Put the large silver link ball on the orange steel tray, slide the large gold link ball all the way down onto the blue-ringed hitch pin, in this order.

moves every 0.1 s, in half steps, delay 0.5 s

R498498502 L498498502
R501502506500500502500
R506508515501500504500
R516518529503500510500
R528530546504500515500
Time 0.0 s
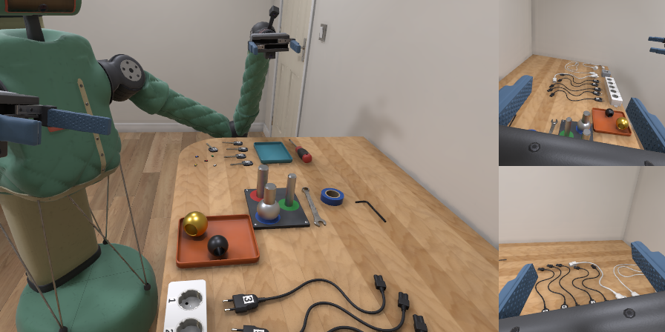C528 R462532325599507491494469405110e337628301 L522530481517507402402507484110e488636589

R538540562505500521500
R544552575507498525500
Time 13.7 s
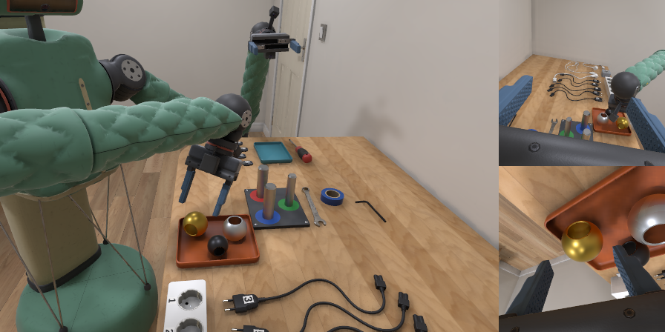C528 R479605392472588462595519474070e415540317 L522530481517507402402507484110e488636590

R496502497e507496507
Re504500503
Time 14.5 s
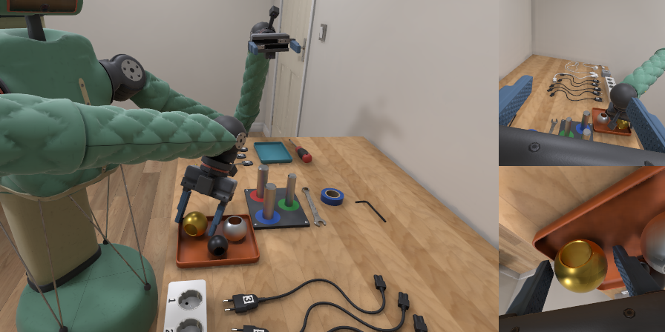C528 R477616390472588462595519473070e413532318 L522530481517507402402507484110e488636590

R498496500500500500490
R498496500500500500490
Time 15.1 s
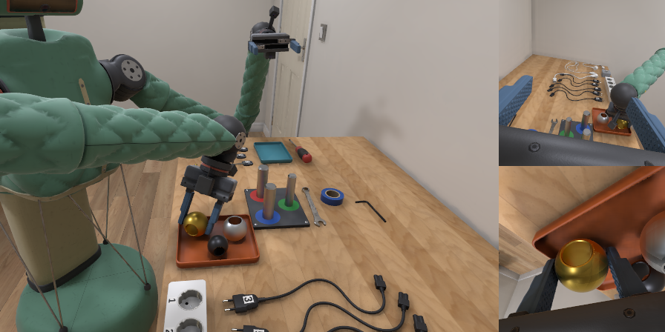C528 R477615390472588462595519474055e413532318 L522530481517507402402507484110e488636590

R498490500e505492507
R498482500500502498500e503476510
R502470502503506492500e494458511
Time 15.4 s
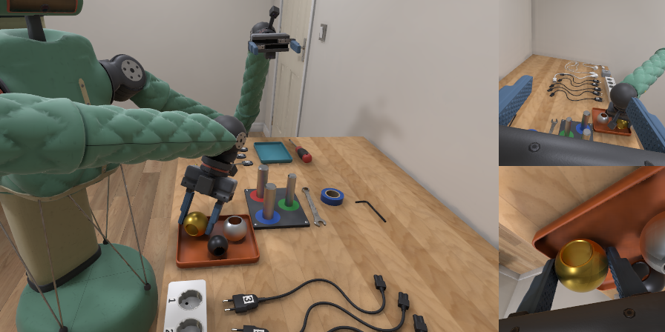C528 R477615390472588462595519474055e413532318 L522530481517507402402507484110e488636590

R503464505506512485500e486464502
R511454508510520475500
R517452510512528469500
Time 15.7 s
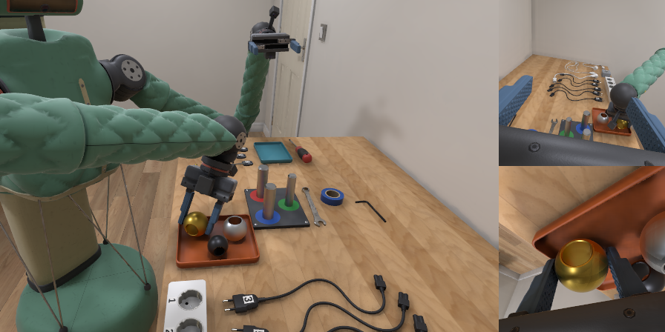C528 R477615390472588462595519474055e413532318 L522530481517507402402507484110e488636590

R527456512515534462500
R532462515516538456500e470520471
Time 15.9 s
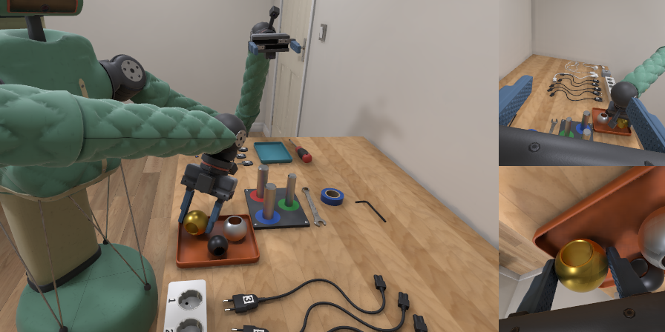C528 R477614390472589463594518473055e413529319 L522530481517507402402507484110e489636590

R536466517516538456500e474526472
R540466518519540454500e477524477
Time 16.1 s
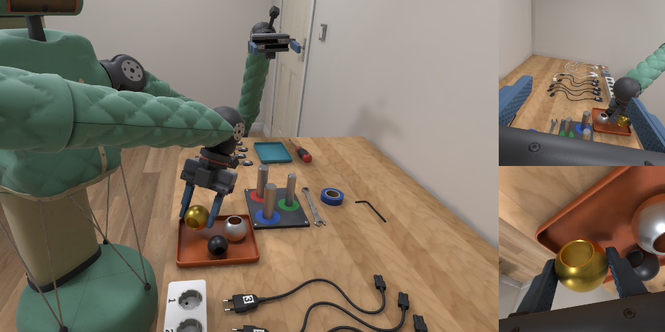C528 R478610390477591467594512468055e411524319 L522530481517507402402507484110e488636590

R542466518519540452500e480514483
R542468518517538452500e484508488
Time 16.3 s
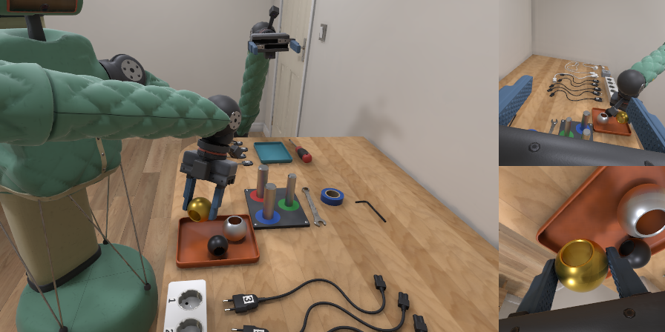C528 R480606392484595473591503458055e407522317 L522530481517507402402507484110e488635590

R542470520517540452500
R544470518519540454500
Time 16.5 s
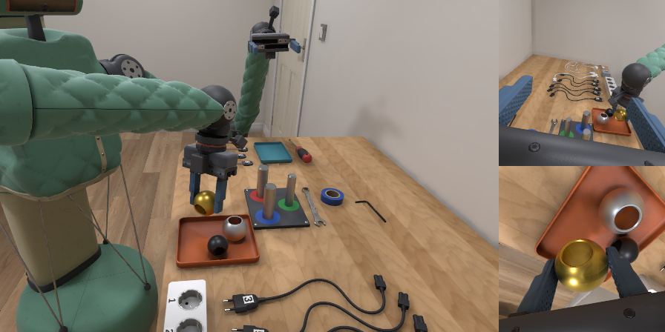C528 R484602393496598480584492446055e403523314 L522530481517507402402507484110e488636590

R544472518519538454500
R544472518517538454500
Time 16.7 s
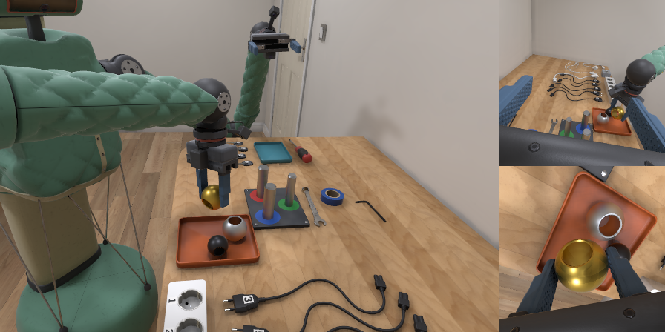C528 R489599395510599486573483434055e400525311 L522530481517507402402507484110e488636590

R544474518517540452500
R544476518517540452500
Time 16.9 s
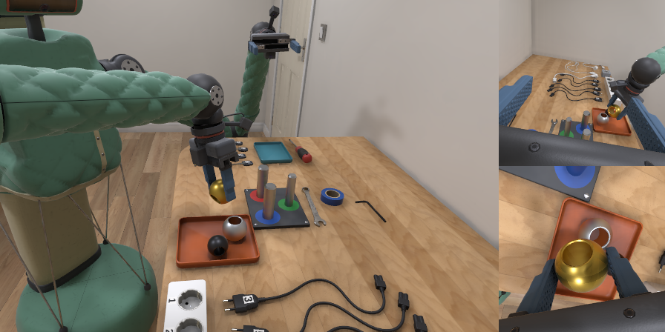C528 R493597397525596489560476424055e397525310 L522530481517507402402507484110e488636590

R544478518519540452500
R546478521519538454500
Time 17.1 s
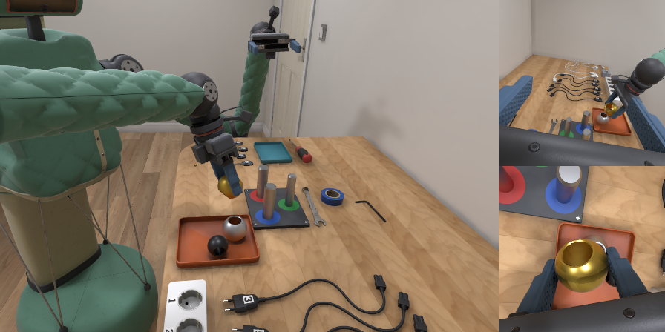C528 R498594399538592491544473414055e396526309 L522530481517507402402507484110e488636590

R544482518517538454500e553532526
R544486518517538454500e558520534
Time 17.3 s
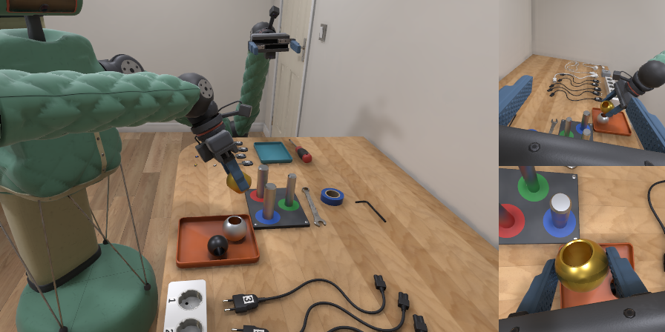C528 R503592401551585490527473408055e397527309 L522530481517507402402507484110e488636590

R536490515514534458500e556524534
R529494512511530465500e552534530
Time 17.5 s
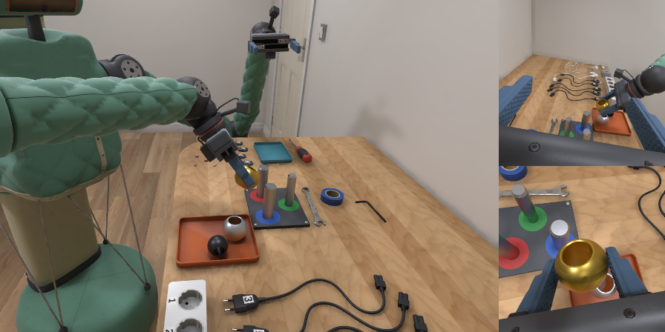C528 R507590402561579487513474404055e399530309 L522530481517507402402507484110e488636590

R519498509510522475500e543536524
R511500506506514483500
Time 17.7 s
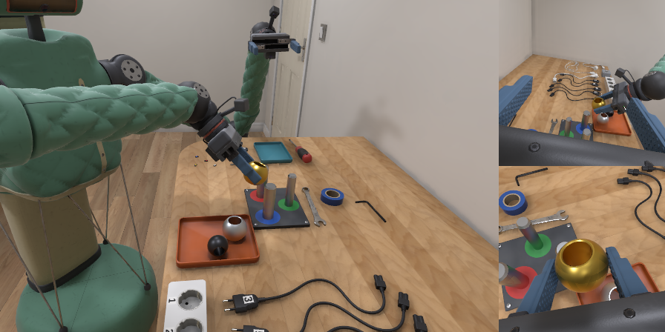C528 R513588405572567482492482402055e402533310 L522530481517507402402507484110e488636590

R502498502503506490500
hold
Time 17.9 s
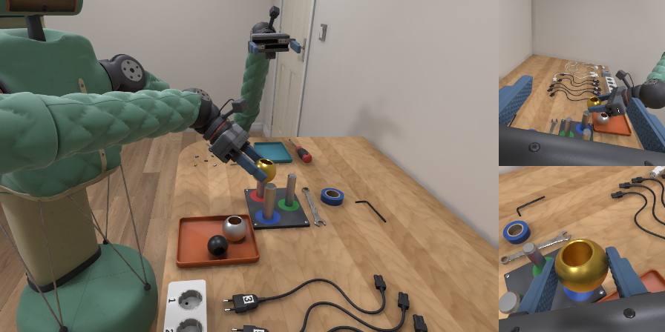C528 R517587406579556475477490403055e408535313 L522530481517507402402507484110e488636590

hold
R498496500498500498500
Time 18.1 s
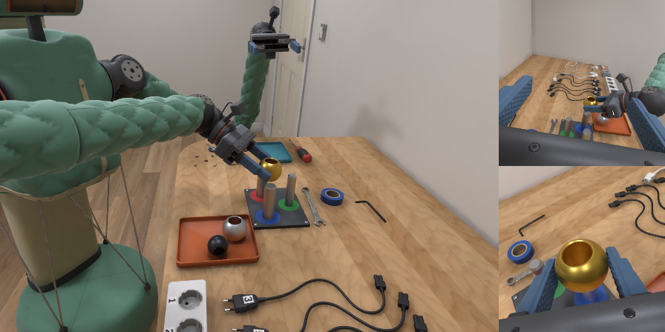C528 R520587407582548469467497406055e412537316 L522530481517507402402507484110e489636590

R498496500
hold
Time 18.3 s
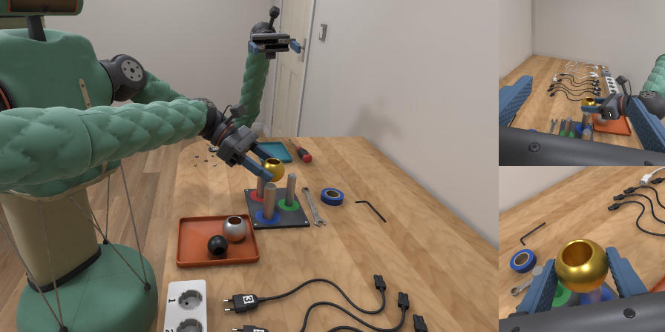C528 R522588408583545467463500407055e415540318 L522530481517507402402507484110e489635590

hold
R496498499
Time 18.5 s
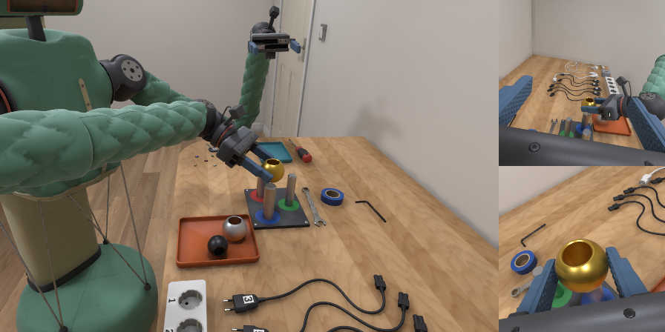C528 R521588408583544467463501407055e416541318 L522530481517507402402507484110e489635590

R496504497
R496512497
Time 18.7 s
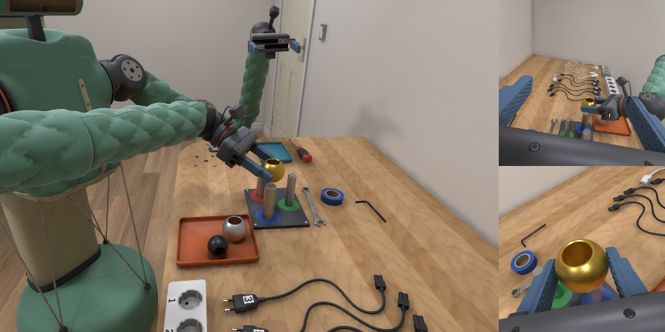C528 R522588408584544467463501407055e416541318 L522530481517507402402507484110e488636590

R494516497
R494518499
R496520499e509514505
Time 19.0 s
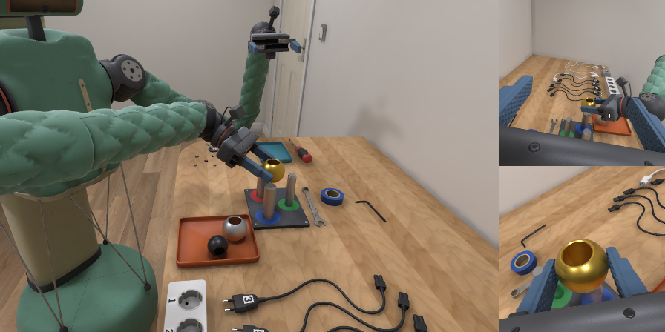C528 R522588408584544467463501407055e416541318 L522530481517507402402507484110e488636590

R498524500
R498526500500500500500
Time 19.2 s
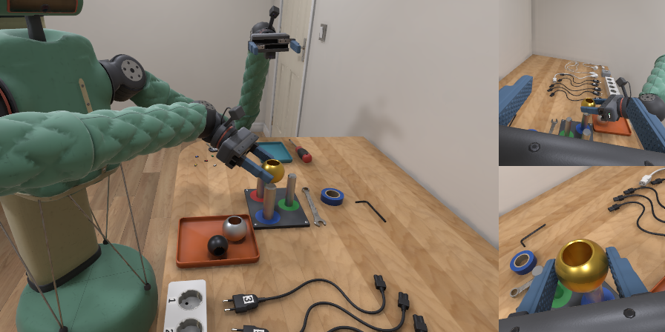C528 R522589408584544467463501407055e416541318 L522530481517507402402507484110e488636590

R496534499
R496538499
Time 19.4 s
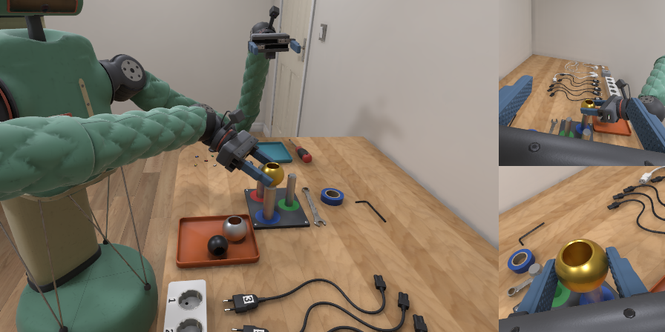C528 R521591408584544467463501407055e416543317 L522530481517507402402507484110e489636590

R496544499e513530508
R498544500
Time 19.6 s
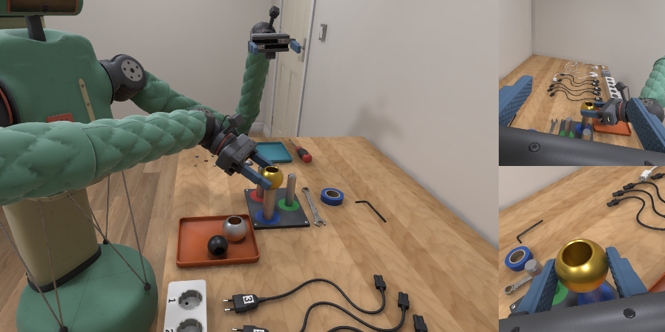C528 R521593408584544467463501407055e416544318 L522530481517507402402507484110e488635590

R498540500
R496540499
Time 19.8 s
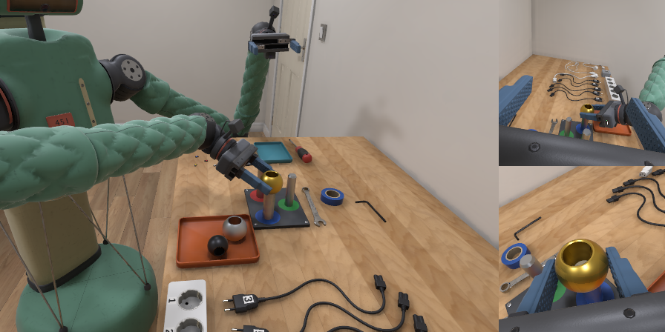C528 R521596408583544467463501407055e417546318 L522530481517507402402507484110e488636590

R496532499e508526503
R498524500e509518507
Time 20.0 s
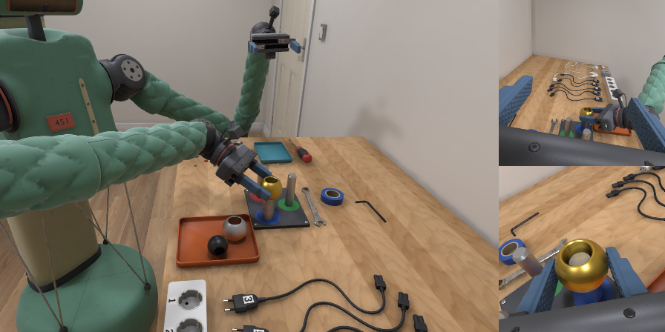C528 R521601408583544467463501407055e417549318 L522530481517507402402507484110e488635590

R498514500
R496508499
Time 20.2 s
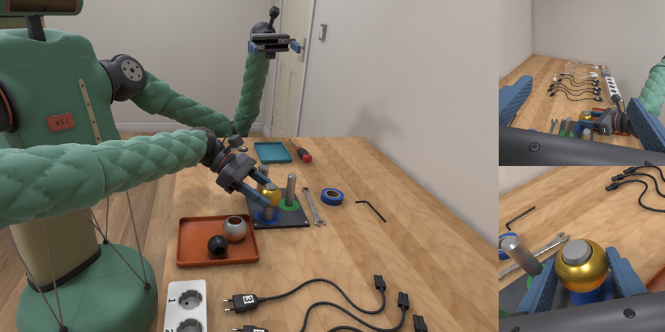C528 R521606408583544467463500407055e418551318 L522530481517507402402507484110e488636590

hold
hold
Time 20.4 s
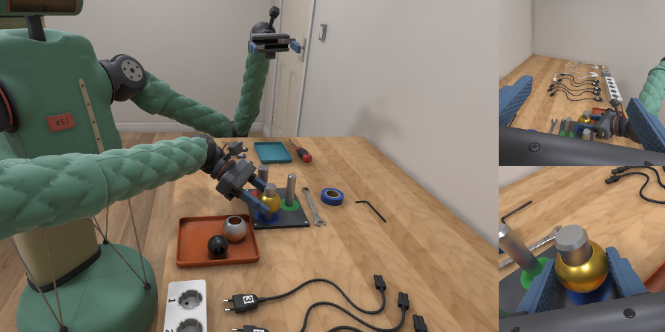C528 R521610408583544467463500407055e419554318 L522530481517507402402507484110e488635590

hold
R498496500
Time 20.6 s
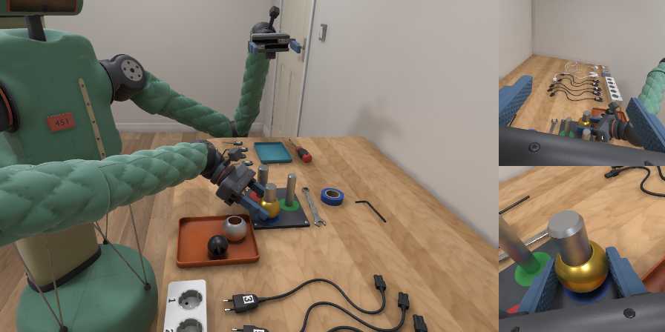C528 R521613408583544467463500407055e419556318 L522530481517507402402507484110e489636590

hold
hold
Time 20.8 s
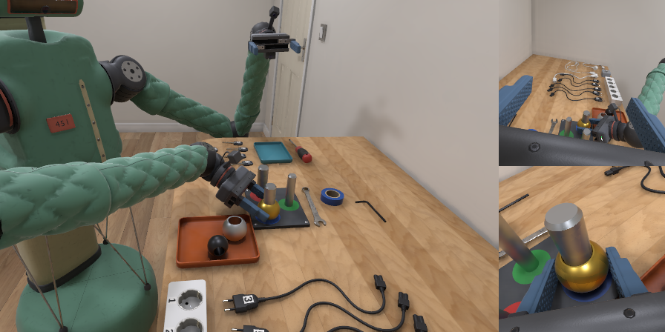C528 R521614408584544467463500407055e419556318 L522530481517507402402507484110e489636590

hold
hold
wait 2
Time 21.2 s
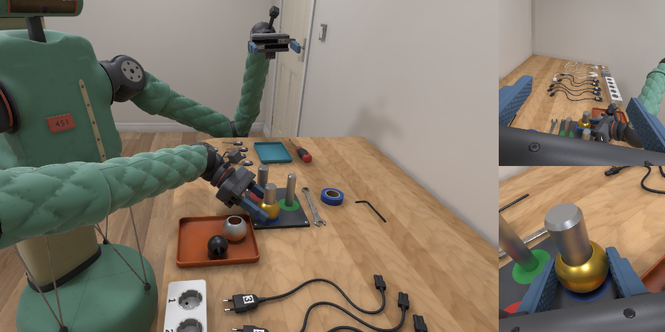C528 R521614408583544467463500407055e419556318 L522530481517507402402507484110e489636590

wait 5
R498496500500500500512
hold
hold
hold
hold
R494494499
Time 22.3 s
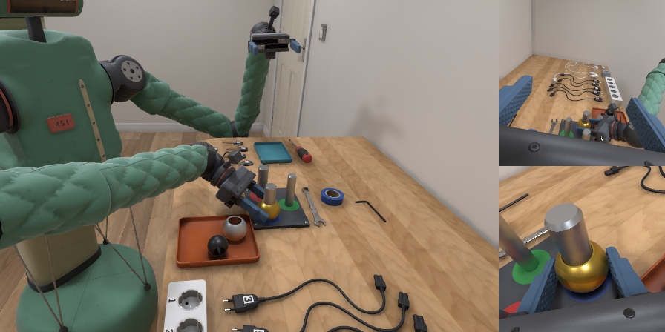C528 R521614408583544467463500407055e419556318 L522530481517507402402507484110e489636590

R492488501
R490474503
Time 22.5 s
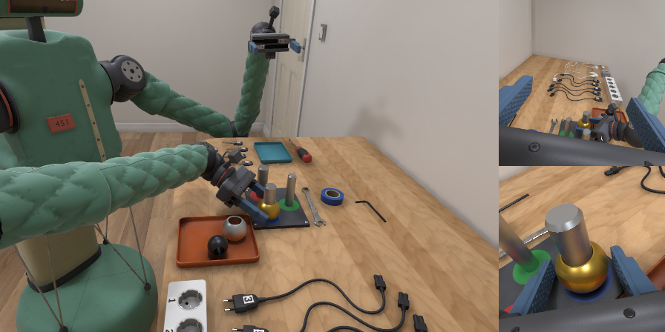C528 R521614408583544467463500407066e420556318 L522530481517507402402507484110e489636590

R487460504502500502500
R481442505503500508500e492466497
R477430509504500513514e492452501
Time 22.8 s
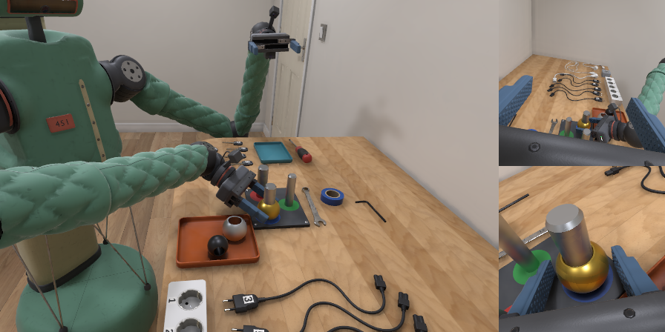C528 R521614408583544467463500407067e420556318 L522530481517507402402507484110e489636590

R472420510507500519500e488444500
R470418510511500526531e486444502
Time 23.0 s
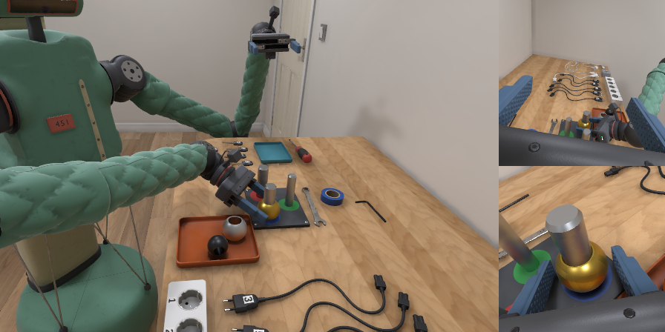C528 R521613408583544467463500407067e419556318 L522530481517507402402507484110e489636590

R470412510512500530500
R470414510512500532511
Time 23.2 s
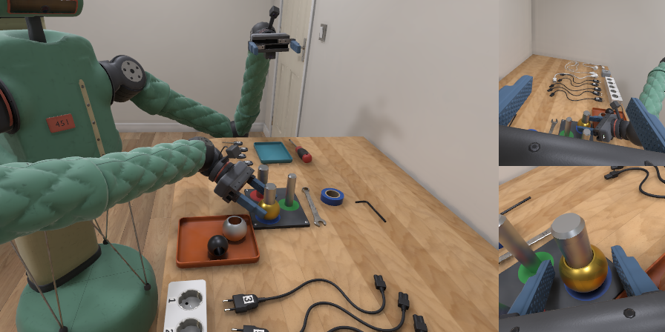C528 R520611408583544467463500407067e419554318 L522530481517507402402507484110e489636590

R473422508512500530500
R477436509511500524500
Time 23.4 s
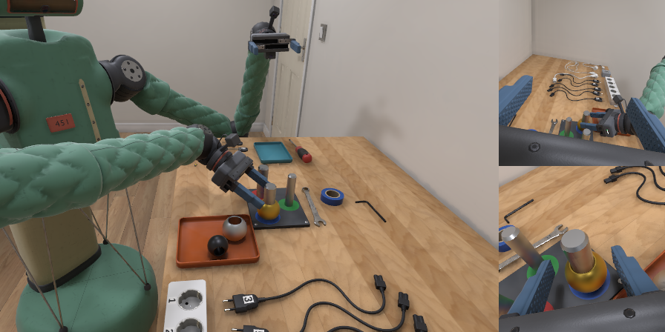C528 R518603409581549467463500407067e417549318 L522530481517507402402507484110e489636590

R483454506508500517500e497474506
R489466505505500511500e501480506
